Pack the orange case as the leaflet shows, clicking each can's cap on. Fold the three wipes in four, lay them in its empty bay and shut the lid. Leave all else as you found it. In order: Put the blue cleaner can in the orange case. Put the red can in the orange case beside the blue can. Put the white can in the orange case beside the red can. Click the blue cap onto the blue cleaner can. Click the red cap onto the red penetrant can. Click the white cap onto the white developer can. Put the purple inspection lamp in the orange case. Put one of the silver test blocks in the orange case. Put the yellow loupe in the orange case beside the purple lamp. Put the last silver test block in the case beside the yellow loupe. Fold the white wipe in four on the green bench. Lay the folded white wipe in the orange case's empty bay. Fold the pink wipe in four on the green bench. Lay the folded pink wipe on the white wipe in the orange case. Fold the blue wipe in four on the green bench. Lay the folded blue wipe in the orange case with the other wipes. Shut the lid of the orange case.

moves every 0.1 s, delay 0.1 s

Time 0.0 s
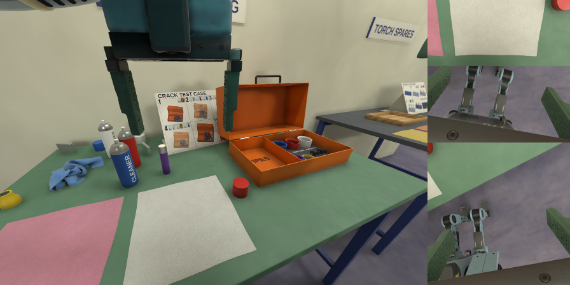C526 R581497302501600500599499511110e605481239 L491520295501600500599499511110e427497265 E493526

hold
E510502
E535506
E568512
E598518
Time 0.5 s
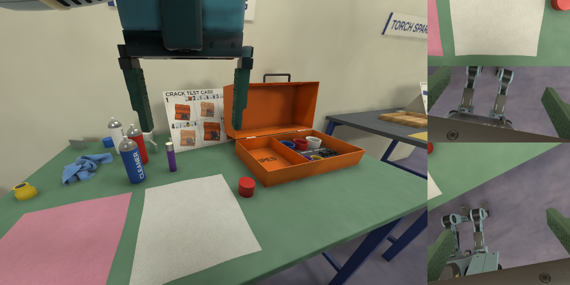C527 R590497292501600500600499499110e605480226 L499519296501600500600499499110e432496274 E500527

E614521
E611520
E588516
E554509
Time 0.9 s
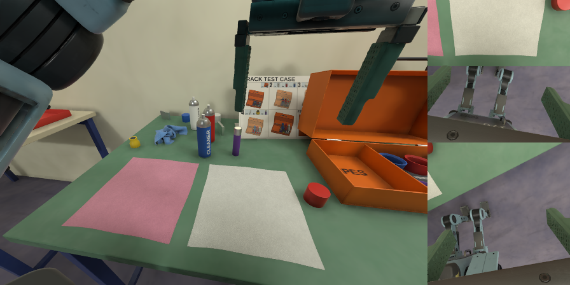C532 R610495245501600500589499455110e594478179 L530517289500600500589499454110e460494300 E527532

hold
hold
hold
hold
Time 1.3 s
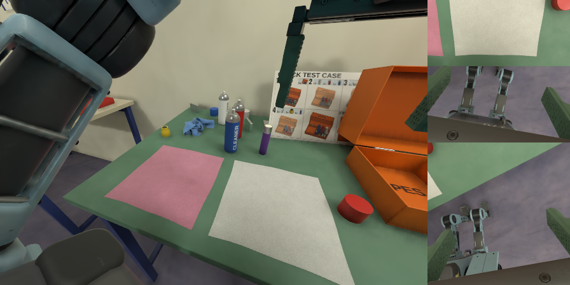C533 R611494235501600499585499447110e590478171 L535517286500600500584499446110e467494303 E532533

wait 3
R499496499e499497499 L500496500e503501502
R498489497501500500500e498491497 L500491499e506501504
R497483496501500499500e497486495 L500486499e506497503
R497477494502500499500e496482493 L499481499e504489500
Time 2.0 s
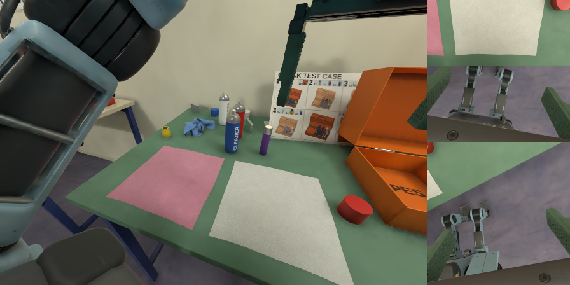C533 R610493235501600500585499447110e589477171 L536516287500600499584499446110e469496305 E532533

R496472493502500499500e494479493 L499476500e501482496
R495468492502500498500e493478494 L500474500501500500500e500478494
R495471493502500498500e494479493 L500477500e500478495
R495472493502500499500e495479492 L500478499e499479495
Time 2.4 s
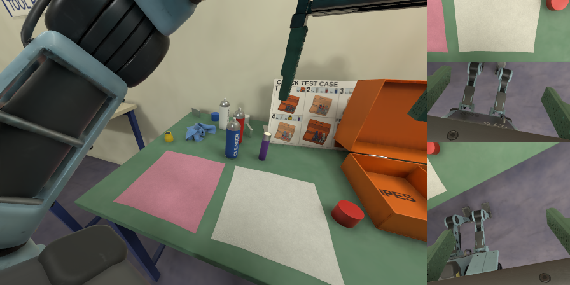C533 R610489234503600503585499447110e588476170 L537515288501600500584500446110e471496304 E532533

R496473493502500499500e495479492 L500478500e499479496
R496472493502500499500e495479492 L500478500e499479496
R495472492503500498500e495478491 L500478500e498478496
R494471491503500498500e494478490 L500477500e498478496
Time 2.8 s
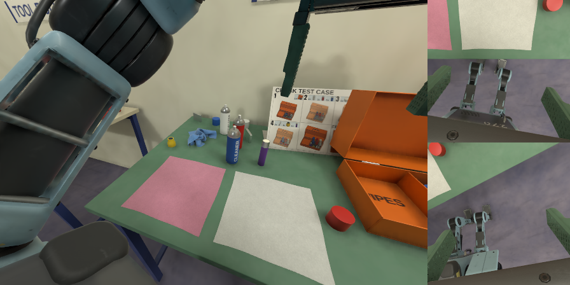C533 R609487233505600507585499447110e587476168 L538514290500600500584500446110e472496304 E532533

R495472491503500498500e494479490 L500479500e498479497
R494470491503500498500e494478490 L500480500e498479497
R493469490503500498500e493477489 L500479500e498479497
R492465487503500498500e490475488 L500476499501500499500e498477495
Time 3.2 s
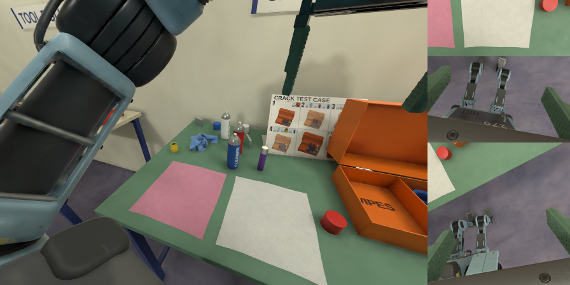C533 R608484232508599511585499447110e585476166 L540515293501600500584500446110e473496305 E532533

R492466486504500498500e491476486 L499478499e498478496
R491465485504500498500e490477485 L499478499e498479495
R490466484504500497500e490477484 L500480500e499479495
R489464483504500497500e489477482 L500480500e499479494
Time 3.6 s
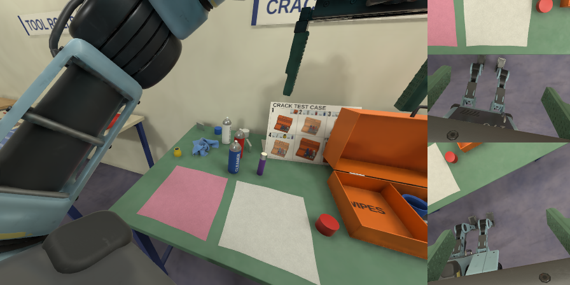C533 R607479229512598517585499447110e583477164 L542515296501600501584499446110e475498307 E532533

R488463480505500497500e489477479 L500481501e499480494
R488466480505500497500e490478478 L501483501499500500500e499481494
R490474483504500497500e492480478 L501490501e498484495
R494484490e494487486 L502496502499500501500e499491497
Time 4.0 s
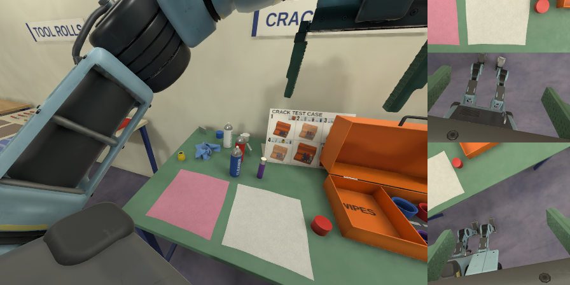C533 R605475226516596524585499447110e582478160 L545519302501600500584499446110e477501310 E532533

R498494497501500500500 L501501503
L501503503
hold
hold
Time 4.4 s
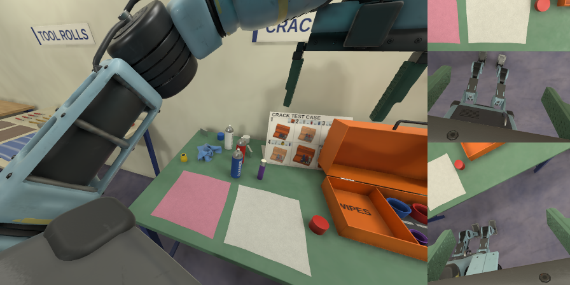C533 R605476227516595525585499447110e583480161 L547523305500600499584500446110e479503312 E532533

hold
E496505
E476524
E446555
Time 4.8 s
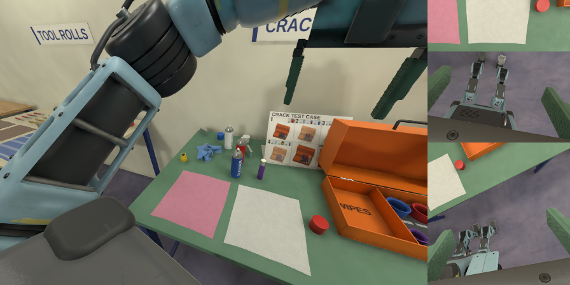C534 R605475228516595525585499447110e584480162 L546522305500600500585500447110e478503312 E531534

E416586
R499499499 L500499499 E399604
E402601
E425578
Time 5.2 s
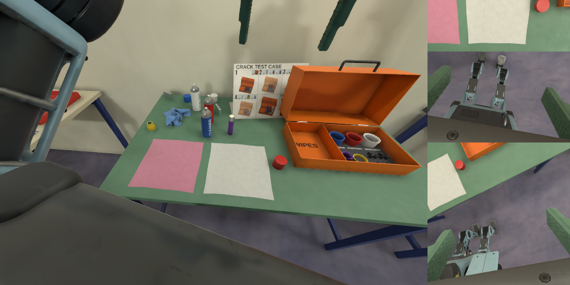C554 R599468266507595529598499479110e601472197 L517514320500600500598500479110e451495303 E512554

hold
hold
hold
hold
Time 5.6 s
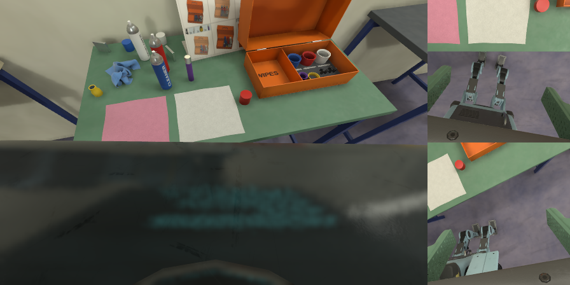C566 R590464288501595530600499499110e605468220 L500510324500600500600500498110e438491295 E500566

hold
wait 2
B502500502
B510500509
B521500520
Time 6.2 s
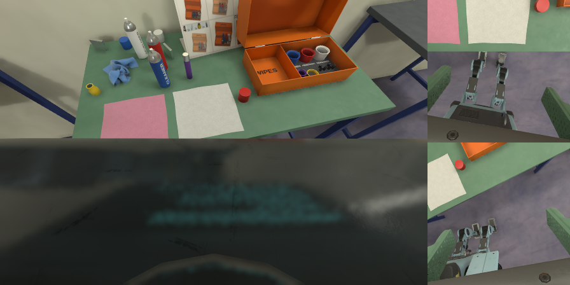C566 R589464288501595530600499499110e605468223 L499510324500600500600500499110e437491296 E500566

B533500532
B543501542
B552502550
B558502556
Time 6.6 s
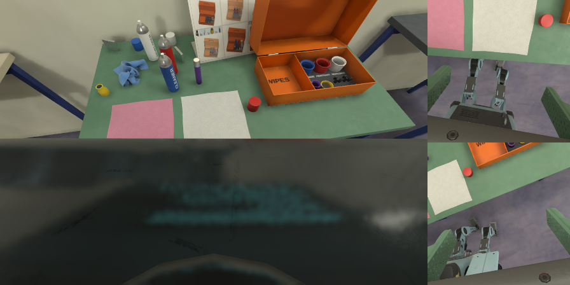C566 R590464289501595530600499499110e605468227 L499510325500600500600500499110e435491297 E500566

B563502560
B565503563
B565503563
B563503561
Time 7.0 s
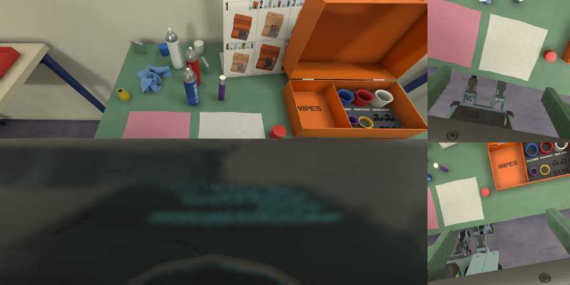C566 R590464289501595530600499499110e605468227 L499510324500600500600500499110e435491297 E500566

B559502557
B553502552
B545501544
B536501535
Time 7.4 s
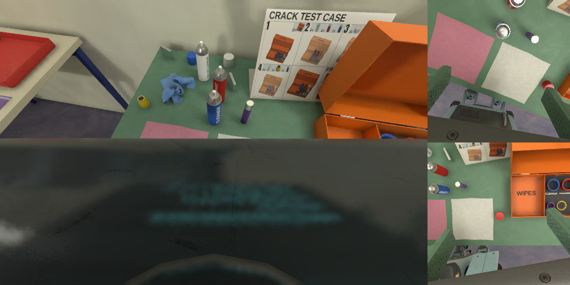C566 R590464289501595530600499499110e605468224 L499510324501600500600499499110e436491295 E500566

B525500524
B513500513
hold
hold
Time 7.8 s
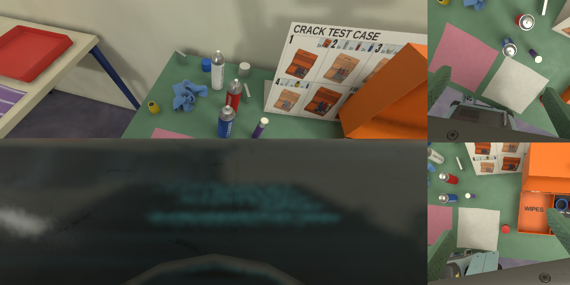C566 R590464289501595530600499499110e605468220 L499510324501600499600499499110e437491293 E500566

hold
hold
hold
hold
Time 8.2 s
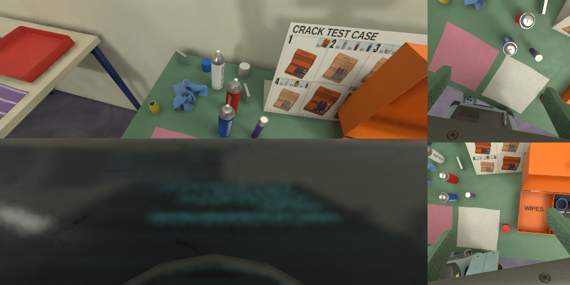C566 R589464288501595530600499499110e605468221 L499510324500600500600500499110e437491295 E500566

hold
hold
hold
hold
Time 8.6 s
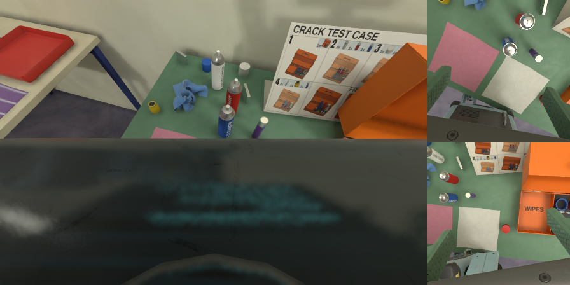C566 R590464288501595530600499499110e605468221 L499510324500600500600500499110e437491295 E500566

L492505501500501500500e490498499
L484510502501503500500e478497497
L474515503501504500500e468497495
L467520503501505500500e461497492
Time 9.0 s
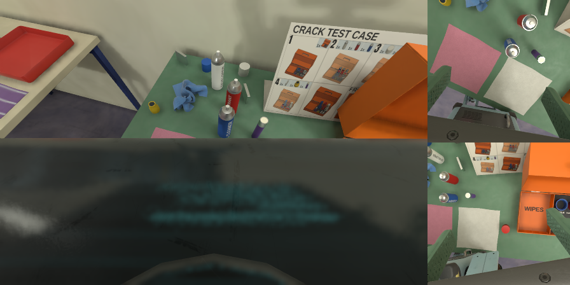C566 R590464289501595530600499499110e605468221 L495513325500600501600500496110e429491294 E500566

L464522504500505499500e460500492
L464522504501506499500e461506494
L464522504501506500500
L464522504501506500500
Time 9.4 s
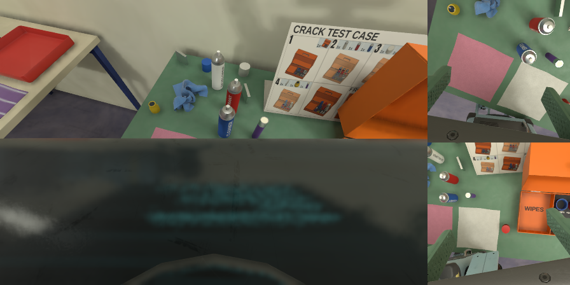C566 R590464289501595530600499499110e606468221 L481521327501600502599499489110e416491291 E500566

L464522504501505500500
L464522504501505500500
L465522504501506500500
L465522504501506500500e470517491
